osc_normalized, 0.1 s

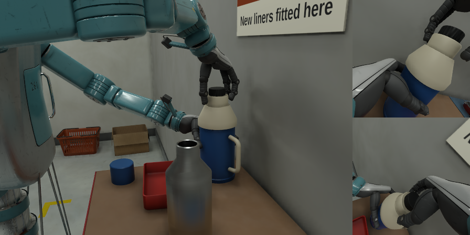R 594 -134 227, 0 0 -100, 93 36 -1, 70, tips 15 4 124, 21 89 125, 4 89 126. L 597 -131 100, 9 -93 -34, -99 -10 0, 92, tips 16 10 123, 21 -100 126, 5 -96 127. Base. Camera 299 -812 379, 25 93 -27, 96 -27 -4

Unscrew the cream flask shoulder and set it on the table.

[0.001, -0.002, -0.002, 0.003, -0.005, -0.320, -0.45, 0.000, 0.000, 0.000, 0.000, 0.000, 0.000, 0.000, 0.000, 0.000, 0.000, 0.000, 0.000, 0.000, 0.000, 0.000, -0.60, 0.000, 0.000, 0.000, 0.000, 0.000, 0.000, 0.000, 0.000, 0.000, 0.000, 0.000, 0.000]
